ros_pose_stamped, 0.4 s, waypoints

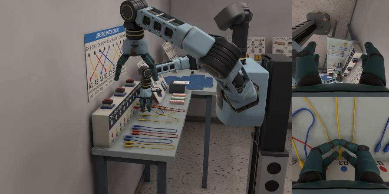R 476 -360 54, -2 0 -100, 8 100 0, 0, tips 19 -8 129, 19 3 128, -19 11 130, -19 -11 130. L 439 273 404, 2 -20 -98, 100 8 0, 112, tips 19 66 131, 19 -66 131, -19 -66 131, -19 66 131. Base. Camera 289 1290 638, 11 -95 -29, -99 -11 -1
right_pose: {position: {x: 0.4762, y: -0.3604, z: 0.0544}, orientation: {x: -0.038, y: -0.999, z: -0.002, w: 0.008}}
right_gripper: {position: 0.0000}
right_thumb: {thumb_x: 0.0189, thumb_y: -0.0080, thumb_z: 0.1285}
right_index: {index_x: 0.0186, index_y: 0.0033, index_z: 0.1276}
right_middle: {middle_x: -0.0186, middle_y: 0.0106, middle_z: 0.1299}
right_ring: {ring_x: -0.0186, ring_y: -0.0113, ring_z: 0.1298}
left_pose: {position: {x: 0.4385, y: 0.2728, z: 0.4040}, orientation: {x: 0.676, y: 0.729, z: -0.070, w: 0.076}}
left_gripper: {position: 0.1117}
left_thumb: {thumb_x: 0.0186, thumb_y: 0.0661, thumb_z: 0.1310}
left_index: {index_x: 0.0186, index_y: -0.0661, index_z: 0.1311}
left_middle: {middle_x: -0.0186, middle_y: -0.0661, middle_z: 0.1310}
left_ring: {ring_x: -0.0186, ring_y: 0.0662, ring_z: 0.1310}
base: {forward: 0.0000, left: 0.0000, turn_left: 0.000}

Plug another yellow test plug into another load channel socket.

right_pose: {position: {x: 0.4767, y: -0.4140, z: 0.1354}, orientation: {x: -0.043, y: -0.999, z: -0.002, w: 0.008}}
right_thumb: {thumb_x: 0.0189, thumb_y: 0.0061, thumb_z: 0.1209}
right_index: {index_x: 0.0186, index_y: -0.0183, index_z: 0.1137}
right_middle: {middle_x: -0.0186, middle_y: -0.0173, middle_z: 0.1129}
right_ring: {ring_x: -0.0186, ring_y: 0.0163, ring_z: 0.1138}
left_pose: {position: {x: 0.4387, y: 0.2733, z: 0.4037}, orientation: {x: 0.676, y: 0.729, z: -0.070, w: 0.076}}
